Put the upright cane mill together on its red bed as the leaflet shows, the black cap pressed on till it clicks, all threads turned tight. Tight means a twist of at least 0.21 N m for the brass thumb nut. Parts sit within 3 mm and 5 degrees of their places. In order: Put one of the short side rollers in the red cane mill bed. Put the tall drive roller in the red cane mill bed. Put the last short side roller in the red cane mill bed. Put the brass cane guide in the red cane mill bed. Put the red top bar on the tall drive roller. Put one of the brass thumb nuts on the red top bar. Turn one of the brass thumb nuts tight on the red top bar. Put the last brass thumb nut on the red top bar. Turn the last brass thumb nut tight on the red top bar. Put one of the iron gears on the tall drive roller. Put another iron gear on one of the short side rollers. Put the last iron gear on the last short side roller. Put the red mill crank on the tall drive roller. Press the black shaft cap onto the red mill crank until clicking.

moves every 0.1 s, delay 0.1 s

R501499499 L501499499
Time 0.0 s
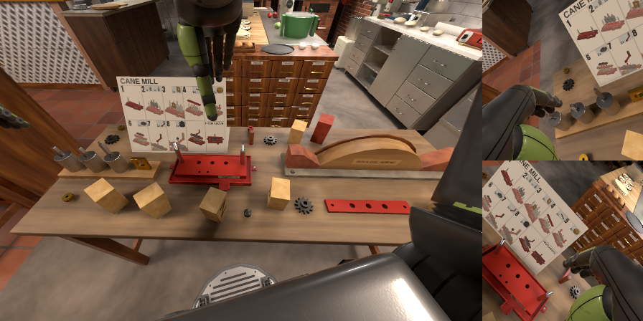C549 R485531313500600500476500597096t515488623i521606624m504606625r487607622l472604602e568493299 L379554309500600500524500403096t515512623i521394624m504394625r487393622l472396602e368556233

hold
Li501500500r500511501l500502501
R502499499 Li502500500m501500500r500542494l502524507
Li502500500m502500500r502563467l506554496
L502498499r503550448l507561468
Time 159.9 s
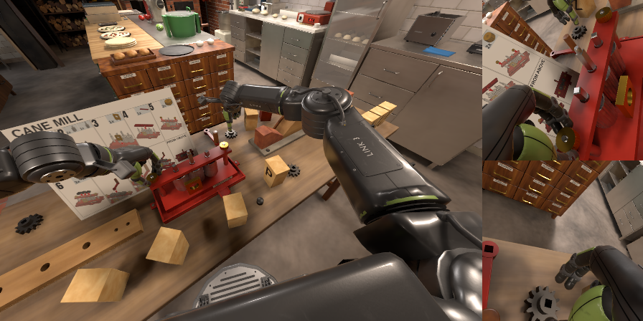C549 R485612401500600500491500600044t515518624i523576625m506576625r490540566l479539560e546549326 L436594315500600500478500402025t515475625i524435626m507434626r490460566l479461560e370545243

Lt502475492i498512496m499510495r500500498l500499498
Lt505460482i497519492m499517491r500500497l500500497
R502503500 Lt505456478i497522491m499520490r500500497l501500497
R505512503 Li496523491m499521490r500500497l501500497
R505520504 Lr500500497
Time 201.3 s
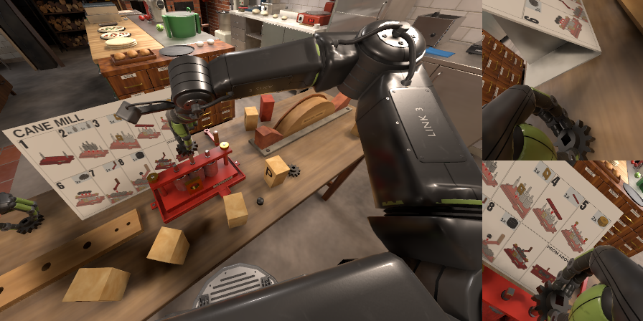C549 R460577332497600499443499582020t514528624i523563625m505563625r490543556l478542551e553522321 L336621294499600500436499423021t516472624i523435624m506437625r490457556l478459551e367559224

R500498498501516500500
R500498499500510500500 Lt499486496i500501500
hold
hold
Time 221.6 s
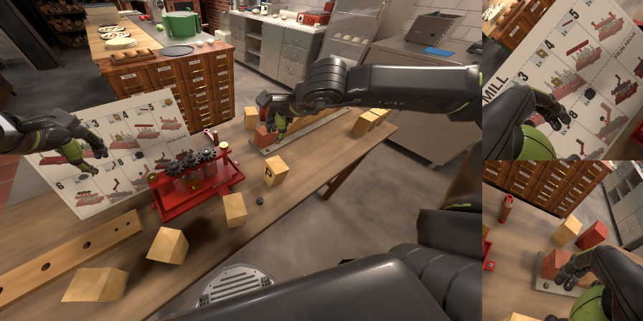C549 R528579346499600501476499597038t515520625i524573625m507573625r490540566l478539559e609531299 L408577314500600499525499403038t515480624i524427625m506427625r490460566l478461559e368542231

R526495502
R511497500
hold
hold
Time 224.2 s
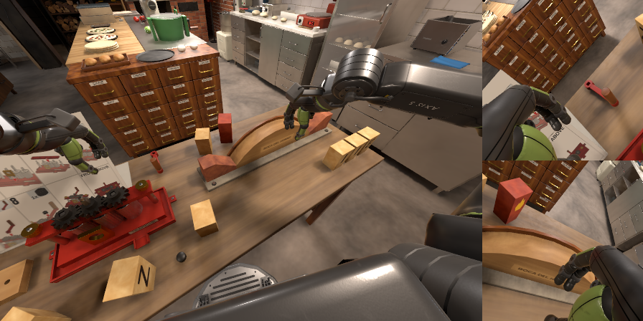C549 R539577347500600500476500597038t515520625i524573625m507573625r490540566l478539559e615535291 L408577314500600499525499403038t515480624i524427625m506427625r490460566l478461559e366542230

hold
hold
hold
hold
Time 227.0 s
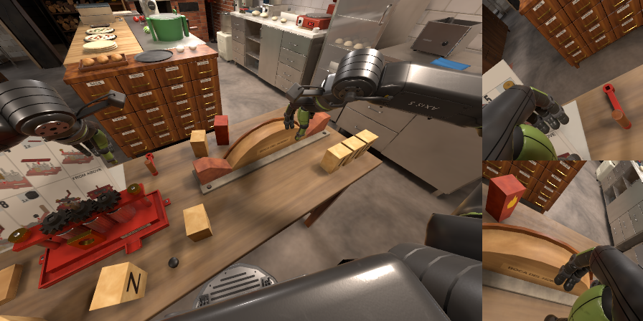C549 R539577347500600500476500597038t515520625i524573625m507573625r490540566l478539559e616535292 L409582325500600500569500427037t515478624i521426625m504425625r487424622l472425609e373538251

L502504511500481500500t500497500i500502500m500501500e514496525
L502505512500482500500t500499500m500502500
L501505512500482500500t500495499i500504500m500502500
L501505511500481500500t500501500i501500500m500501500
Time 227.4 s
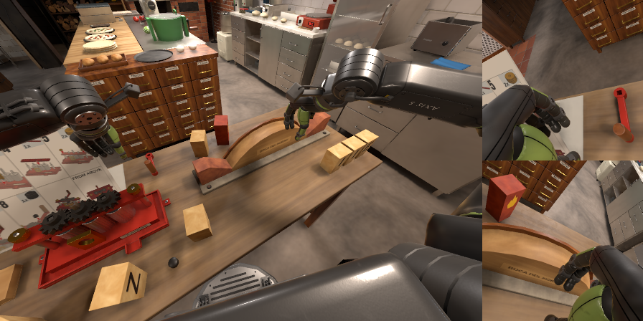C549 R539577347500600500476500597038t515520625i524573625m507573625r490540566l478539559e616535291 L410584330501600499586499450032t515476624i521430625m504429625r487429622l473427609e379537262

L502505511500481500500t500501500i500499500e518490521
L502505511500482501500e520484520
L502503512501482501500e521482518
L502504511500482500500e522486518
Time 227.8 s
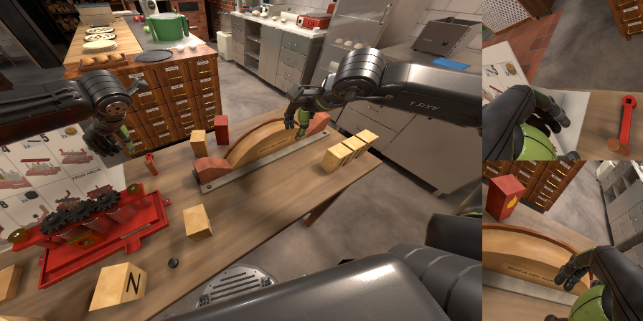C549 R539577347500600500476500597038t515520625i524573625m507573625r490540566l478539559e616535291 L410587335500600499597500476031t515476624i521430625m504430625r487429622l473427609e387534271

L501504511500482500500e522491518
L501504511500481500500e523493518
L501504511501481500500e522498518
L501505511501482500500e520504517
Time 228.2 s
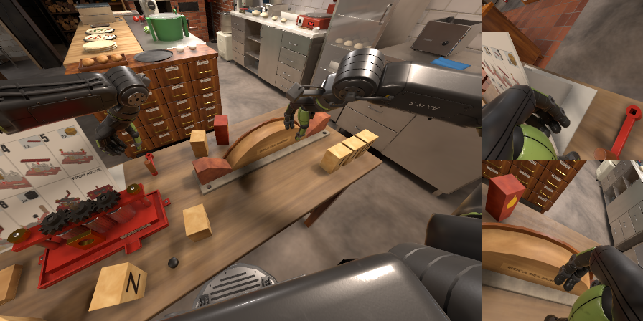C549 R539577347500600500476500597038t515520625i524573625m507573625r490540566l478539559e616535291 L411589341500600499600500504031t515476624i521430625m504430625r487429622l473427609e396529279

L501507510500482500500e522504517
L500507508500482500500e522503516
L500507507500482500500
L500507506500482500500
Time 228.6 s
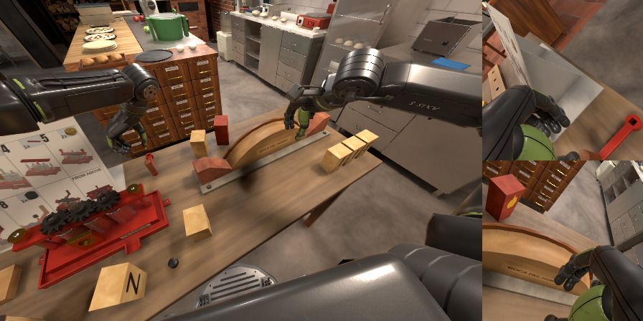C549 R539577347500600500476500597038t515520625i524573625m507573625r490540566l478539559e616535291 L412592346500600500595500532032t515476624i521430625m504430625r487429622l473427609e405530286

L501510507500485500500
L501514507501490500500
L500523506501495500500
L500535505
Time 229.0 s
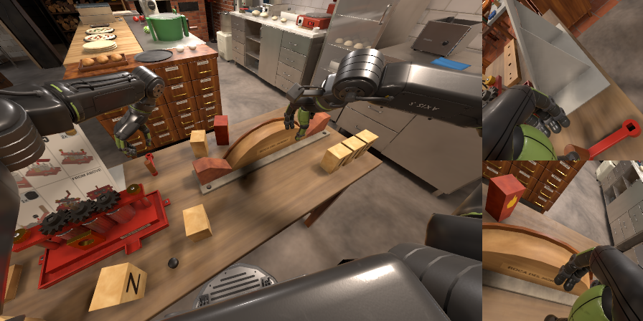C549 R539577347500600500476500597038t515520625i524573625m507573625r490540566l478539559e616535291 L412597349500600500585500552032t515476624i521430625m504430625r487429622l473427609e412536291

L500540502
L499536500e505519504
L499524499
L500509499
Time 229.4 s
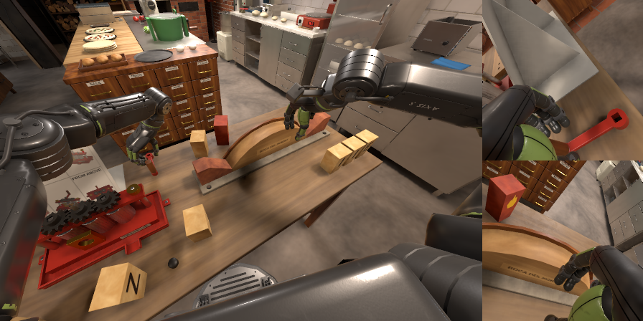C549 R539577347500600500476500597038t515520625i524573625m507573625r490540566l478539559e616535291 L412613351500600500585500553032t515476624i521430625m504430625r487429622l473427609e415546294

hold
hold
Lr500501499
hold
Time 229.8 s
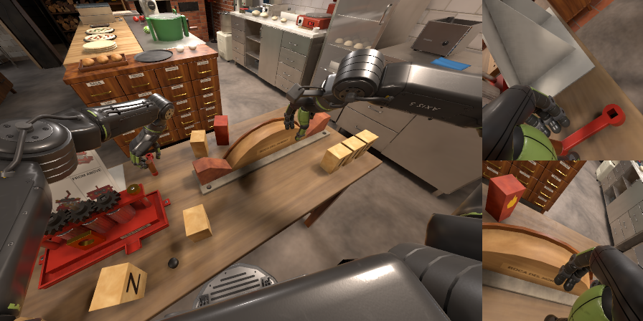C549 R539577347500600500476500597038t515520625i524573625m507573625r490540566l478539559e616535291 L412615351500600500585500553032t515476624i521430625m504430625r487429622l473427609e415547294

hold
L498499498
L497499498
hold
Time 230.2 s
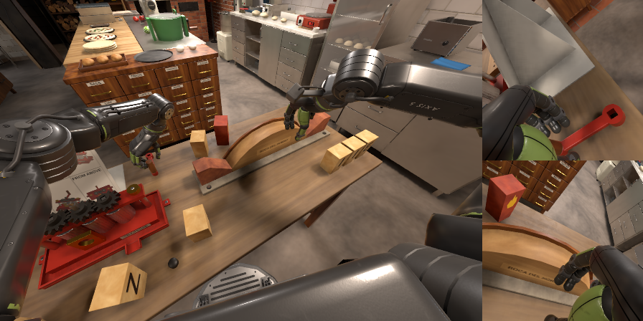C549 R539577347500600500476500597038t515520625i524573625m507573625r490540566l478539559e616535291 L412615351500600500585500553032t515476624i521430625m504430625r487429621l473427609e415547294

hold
hold
L499508495r500500501
L498517492
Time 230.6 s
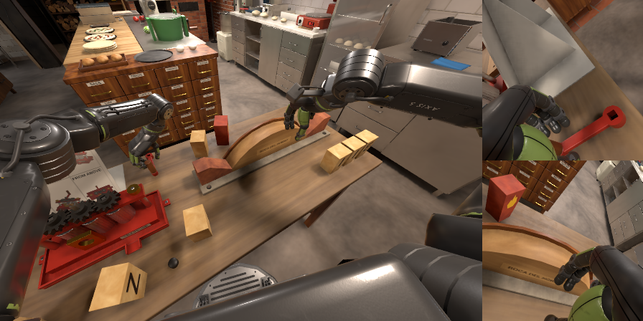C549 R539577347500600500476500597038t515520625i524573625m507573625r490540566l478539559e616535291 L412615351500600500585500553032t515476624i521430625m504430625r487429621l473427609e415547294

L498522494
L498521497
L499513499
L500504499
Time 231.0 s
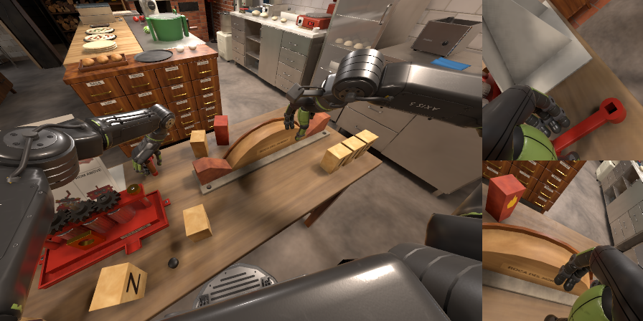C549 R539577347500600500476500597038t515520625i524573625m507573625r490540566l478539559e616535291 L411624349500600500585500553032t515476624i521430625m504430625r487429622l473427609e414551294

hold
hold
L500499499
L500497499
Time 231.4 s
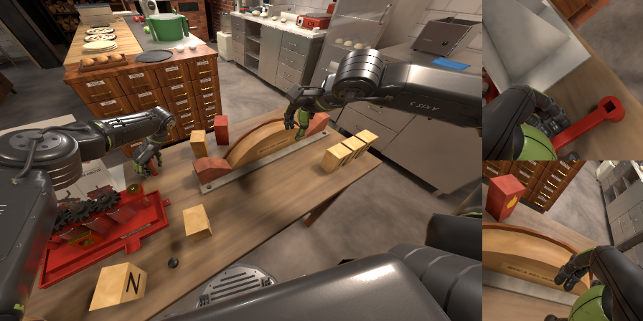C549 R539577347500600500476500597038t515520625i524573625m507573625r490540566l478539559e616535291 L411625349500600500585500553032t515476624i521430625m504430625r487429622l473427609e414552294

Li501500500
hold
hold
Lt500494501i501503501m499504501
Lt501486498i501508499m499507498
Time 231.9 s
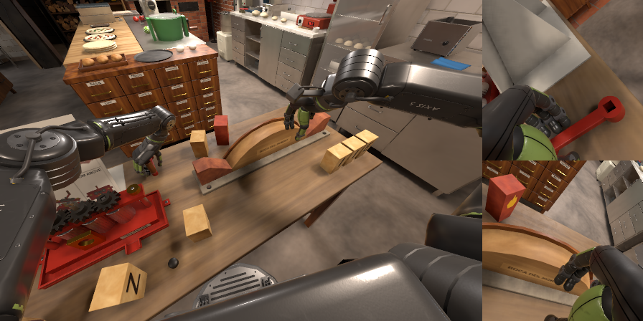C549 R539577347500600500476500597038t515520625i524573625m507573625r490540566l478539559e616535291 L411624349500600500585500553032t515476624i522430625m504430625r487429622l473427609e414552294

Lt501485497m500507497
Lt502484496i499507498m500507497
Lt502487496i499507498m501507497
Lt502486496i499507498
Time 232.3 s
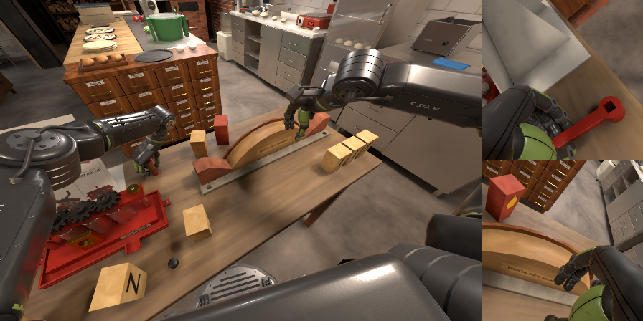C549 R539577347500600500476500597038t515520625i524573625m507573625r490540566l478539559e616535291 L411624349500600500585500553013t516464623i522436625m504436623r487429622l473427609e414552294

Lt501485495
hold
Lt500485495
Lm500507497
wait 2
L500495499
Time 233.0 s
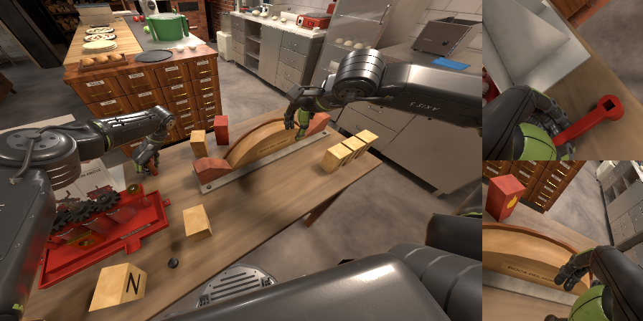C549 R539577347500600500476500597038t515520625i524573625m507573625r490540566l478539559e616535291 L411624349500600500585500553011t516462623i522436625m504437623r487429622l473427609e414552294

L500491499
L499487499
L499486498
L499490498
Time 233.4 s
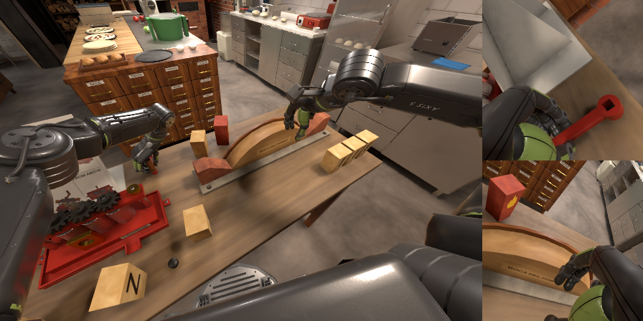C549 R539577347500600500476500597038t515520625i524573625m507573625r490540566l478539559e616535291 L411622349500600500585500553011t516462623i522436625m504437623r487429622l473427609e413550293

hold
L500498499
hold
hold
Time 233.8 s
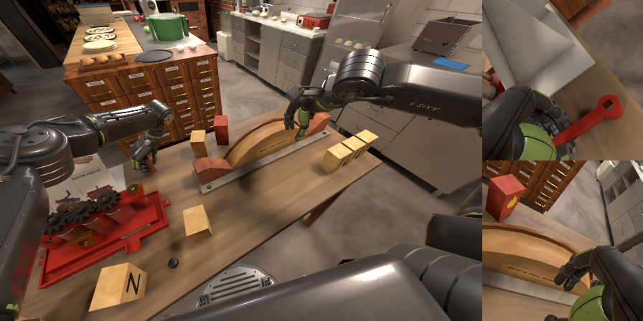C549 R539577347500600500476500597038t515520625i524573625m507573625r490540566l478539559e616535291 L411619349500600500585500553011t516462623i522436625m504437623r487429622l473427609e413549293

hold
L499485499e502490501
L499471499
L500457499
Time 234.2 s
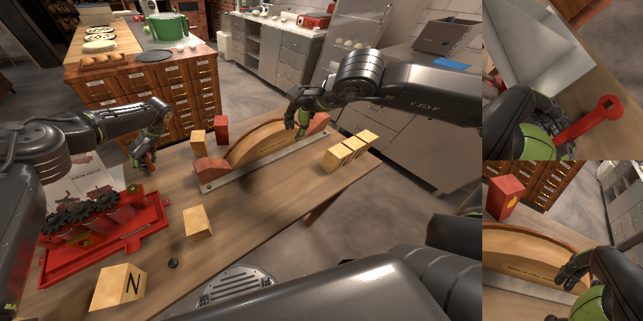C549 R539577347500600500476500597038t515520625i524573625m507573625r490540566l478539559e616535291 L411615349500600500585500553011t516462623i522436625m504437623r487429622l473427609e413547293

L499451498
L497454495
L496463491500501500500
L495475491500505500500e492481492
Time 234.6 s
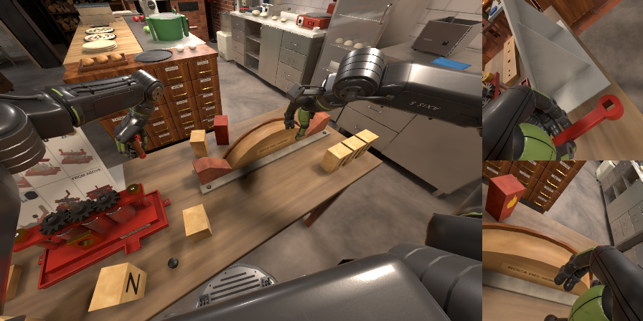C549 R539577347500600500476500597038t515520625i524573625m507573625r490540566l478539559e616535291 L411596348500600500585500553011t516462623i522436625m504437623r487429622l473427609e411537291

L496486492499509500500
L496491493499514500500
L497493494500517500500
L496493494501518500500
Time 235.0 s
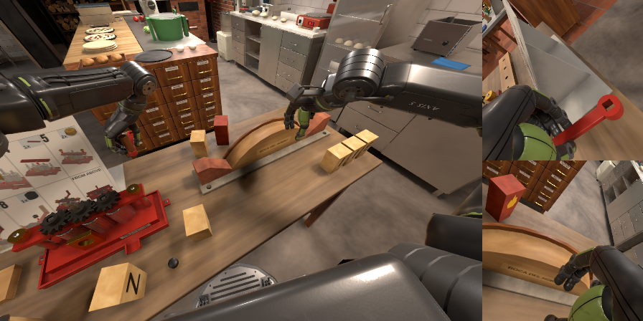C549 R539577347500600500476500597038t515520625i524573625m507573625r490540566l478539559e616535291 L409591345500600500592500538011t516462623i522436625m504437623r487429622l473427609e406530286

L496494493500519500500
L496494492500519500500
L497494492500518500500
L496494492500518500500
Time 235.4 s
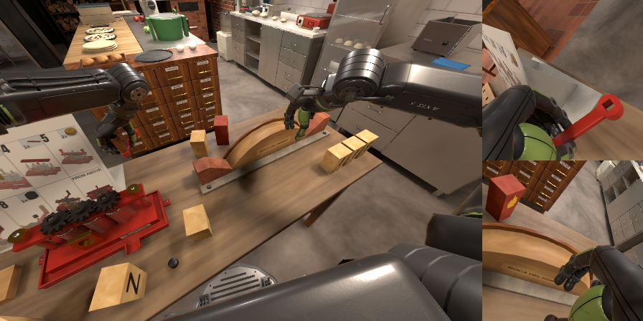C549 R539577347500600500476500597038t515520625i524573625m507573625r490540566l478539559e616535291 L408589342500600500599500511011t516462623i522436625m504437623r487429622l473427609e399527280

L496495491500518500500
L495495491500519500500e485493482
L495495491500519500500
L495496490500518500500
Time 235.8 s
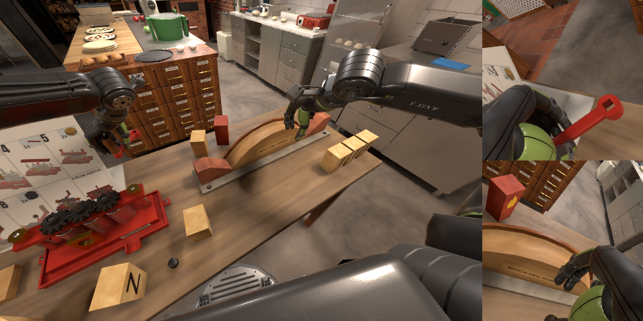C549 R539577347500600500476500597038t515520625i524573625m507573625r490540566l478539559e616535291 L406587339500600500598500482011t516462623i522436625m504437623r487429622l473427609e392524273

L496496489500518500500
L495496490500518500500
L495496490500518500500
L495496490500519500500
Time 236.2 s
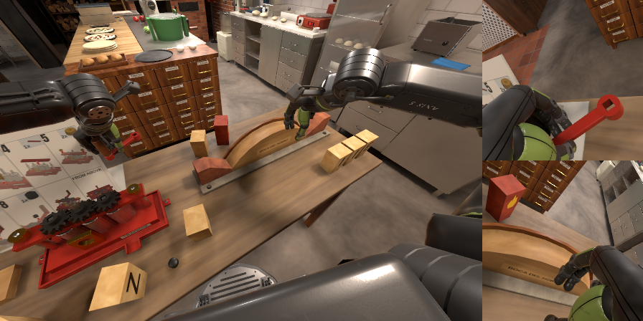C549 R539577347500600500476500597038t515520625i524573625m507573625r490540566l478539559e616535291 L404586335500600500590500456011t516462623i522436625m504437623r487429622l473427609e385524264

L495496490501519500500
L495496490501518500500e486503476
L495496490500518500500e488503477
L496496490500518500500e488505476
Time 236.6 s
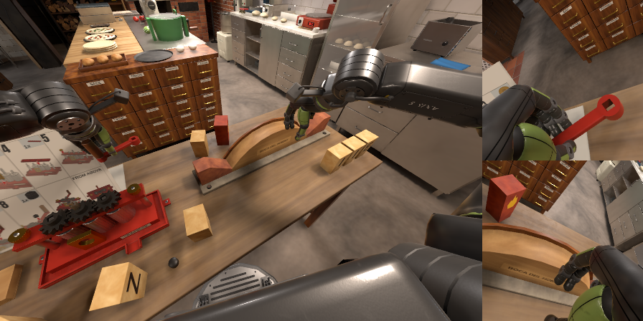C549 R539577347500600500476500597038t515520625i524573625m507573625r490540566l478539559e616535291 L403585331500600500574501433011t516462623i522436625m504437623r487429622l473427609e378526253

L495496490500518500500
L495496490500519500500
L495496490500518500500
L495496490500518500500
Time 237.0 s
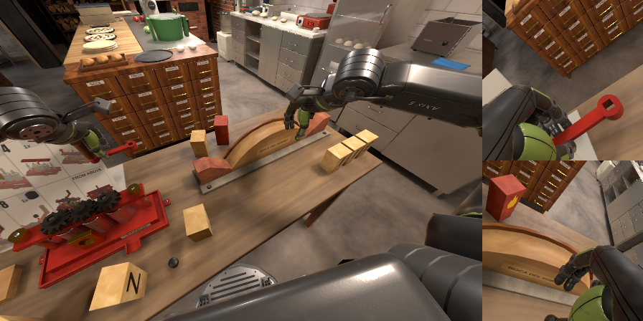C549 R539577347500600500476500597038t515520625i524573625m507573625r490540566l478539559e616535291 L401585327500600500552500414011t516462623i522436625m504437623r487429622l473427609e373529243

L496496491500518500500
L496496491499519500500
L496496490499519500500
L495496490500518500500
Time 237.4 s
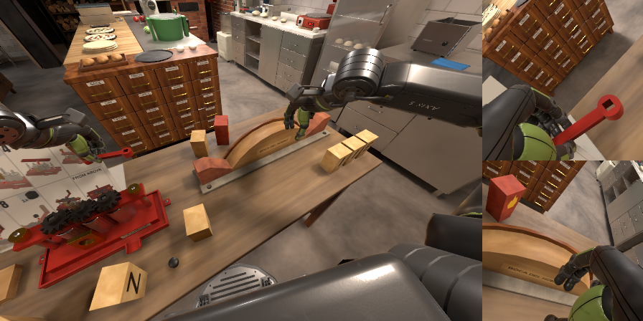C549 R539577347500600500476500597038t515520625i524573625m507573625r490540566l478539559e616535292 L399584324500600499526499403011t516462623i522436625m504437623r487429622l473427609e369534234

L495496490500518500500
L495496490499518500500
L496496490499518500500
L496496490500519500500
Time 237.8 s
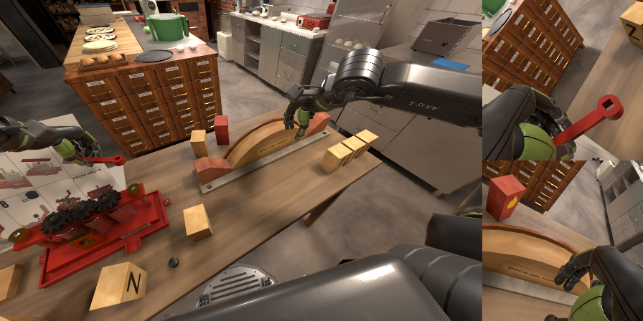C549 R539577347500600500476500597038t515520625i524573625m507573625r490540566l478539559e616535292 L397583320500600498498498400011t516462623i522436625m504437623r487429622l473427609e368538227

L496496491500519500500
L496496491499518500500
L496497490499518500500
L495497490500519500500e500500495
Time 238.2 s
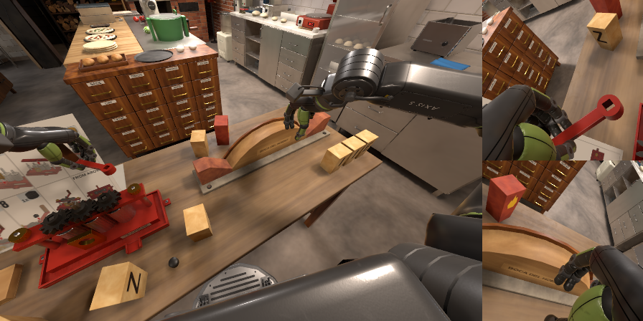C549 R539577347500600500476500597038t515520625i524573625m507573625r490540566l478539559e616535292 L395582316500600498470498405011t516462623i522436625m504437623r487429622l473427609e367541223

L496496490500519500500
L496495490499518500500
L496497490499518501500
L497497491500519501500
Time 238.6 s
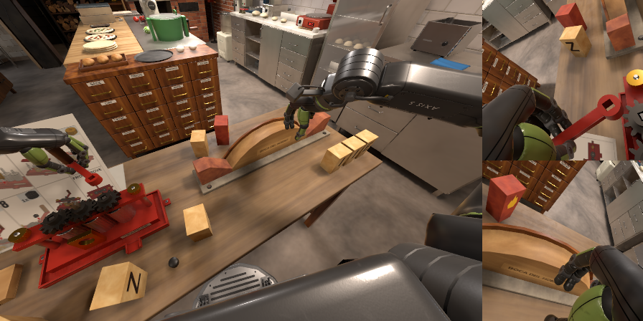C549 R539577347500600500476500597038t515520625i524573625m507573625r490540566l478539559e616535292 L393581312499600497445497417011t516462623i522436625m504437623r487429622l473427609e367541222

L497496491499519500500
L496496491499518500500
L496496490499518500500
L497497490499519500500
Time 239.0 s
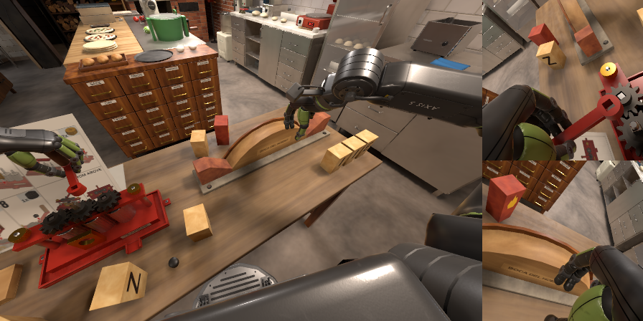C549 R539577347500600500476500597038t515520625i524573625m507573625r490540566l478539559e616535292 L391580308498600497424497436011t516462623i522436625m504437623r487429622l473427609e367541223

L497496491500517500500
L498497494500510500500
L500498497
hold
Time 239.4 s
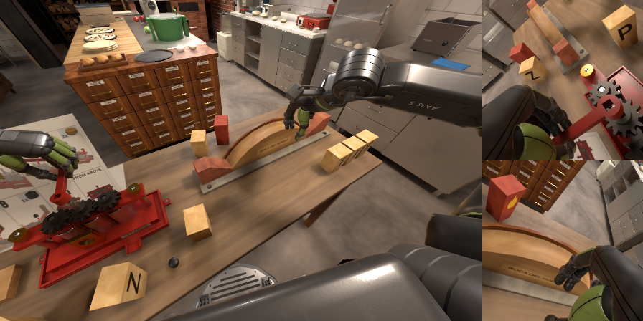C549 R539577347500600500476500597038t515520625i524573625m507573625r490540566l478539559e616535292 L390579305498600497412497452011t516462623i522436625m504437623r487429622l473427609e367541225

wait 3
L502498499
hold
L502498499500501501500
hold
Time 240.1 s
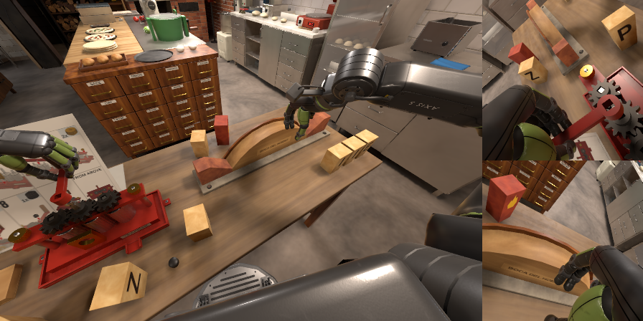C549 R539577347500600500476500597038t515520625i524573625m507573625r490540566l478539559e616535292 L390579305498600497412497452011t516462623i522436625m504437623r487429622l473427609e367541225

L501498499500500500500
L501499499
L503501499500501499500
L505502499499502499500
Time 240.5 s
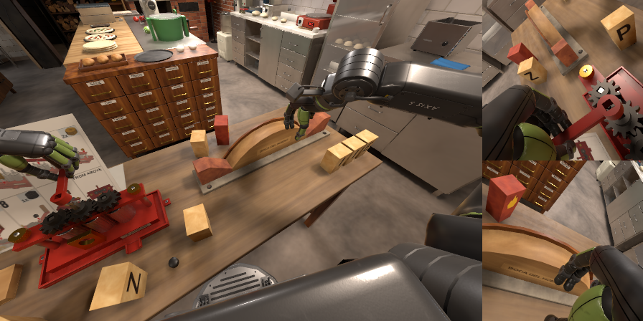C549 R539577347500600500476500597038t515520625i524573625m507573625r490540566l478539559e616535292 L390579305498600497412496452011t516462623i522436625m504437623r487429622l473427609e367541226

L504503499
L502504499
L500504499
L500503499
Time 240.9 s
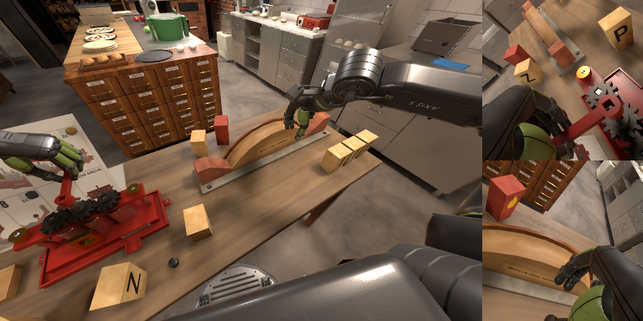C549 R539577347500600500476500597038t515520625i524573625m507573625r490540566l478539559e616535292 L391581305498600496411497454011t516462623i522436625m504437623r487429622l473427609e367541226

hold
L501499499
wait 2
L501499499
L501501499500501500500
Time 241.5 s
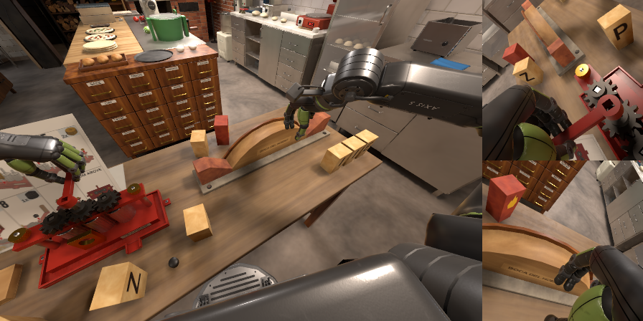C549 R539577347500600500476500597038t515520625i524573625m507573625r490540566l478539559e616535292 L391583305498600496411497454011t516462623i522436625m504437623r487429622l473427609e367542226

L501501500
L500500500
L500500499
L500500498e500498498
